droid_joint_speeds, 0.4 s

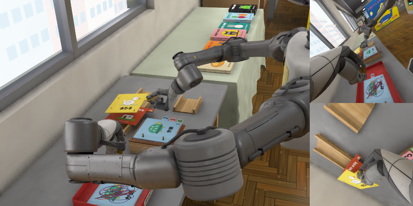R joints 48 54 -49 116 -149 78 67, 661 -209 100, 99 -2 -13, -13 0 -99, 0, tips 18 44 132, 19 56 133, 7 49 68, -11 46 61. L joints 74 89 -91 95 -18 57 89, 554 315 213, 0 -31 -95, -17 94 -30, 16, tips 16 -33 134, 26 -65 135, 7 -65 134, -11 -47 60. Torso joints 651. Base. Camera 139 1069 816, 32 -82 -47, -94 -34 -5

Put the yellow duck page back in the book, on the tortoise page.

[0.00, 0.06, 0.01, 0.01, 0.09, -0.09, -0.09, 1.00, 0.000, 0.000, 0.000, 0.000, 0.000, 0.000, 0.000, 0.000, 0.000, 0.000, 0.000, 0.000, 0.00, 0.00, 0.00, 0.00, 0.00, 0.00, 0.00, 0.99, 0.000, 0.000, 0.000, 0.000, 0.000, 0.000, 0.000, 0.000, 0.000, 0.000, 0.000, 0.000, 0.000, 0.000, 0.000, 0.000]
